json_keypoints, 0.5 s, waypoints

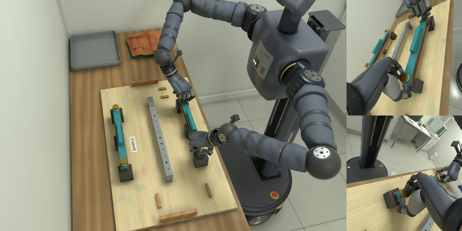R 423 -83 102, 0 1 -100, -64 77 1, 17, tips 17 25 107, 17 69 108, 6 44 74, -10 40 66, -21 39 60. L 428 213 100, 0 0 -100, -68 73 0, 18, tips 17 -24 107, 17 -70 108, 6 -44 74, -10 -40 66, -22 -39 60. Base. Camera 721 911 1143, -16 -65 -75, -97 23 1
{"right": {"points": [422.6, -84.1, 221.8, 434.6, -97.2, 101.7, 410.8, -68.9, 102.0], "thumb": [17.2, 24.6, 106.5], "index": [16.9, 69.4, 107.9], "middle": [6.5, 43.6, 73.9], "ring": [-9.8, 39.8, 65.8], "little": [-21.1, 38.8, 59.7]}, "left": {"points": [428.3, 212.9, 219.8, 415.1, 227.3, 99.9, 440.8, 199.5, 99.7], "thumb": [16.8, -23.9, 106.6], "index": [17.1, -69.7, 108.2], "middle": [5.9, -43.8, 73.9], "ring": [-10.0, -40.3, 65.9], "little": [-21.7, -38.7, 59.7]}, "base": [0.0, 0.0, 0.000]}

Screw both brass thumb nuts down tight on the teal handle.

{"right": {"points": [420.3, -83.8, 220.8, 438.9, -84.9, 100.8, 402.1, -81.9, 100.8], "thumb": [17.1, 24.5, 106.5], "index": [16.9, 69.3, 107.8], "middle": [6.5, 43.7, 73.5], "ring": [-9.9, 40.4, 65.5], "little": [-20.8, 38.7, 59.8]}, "left": {"points": [427.9, 214.7, 220.2, 408.7, 215.4, 100.3, 446.4, 214.3, 100.2], "thumb": [16.4, -24.1, 106.5], "index": [17.8, -69.2, 108.2], "middle": [5.7, -43.9, 73.7], "ring": [-10.1, -40.4, 65.9], "little": [-21.2, -39.2, 59.3]}}
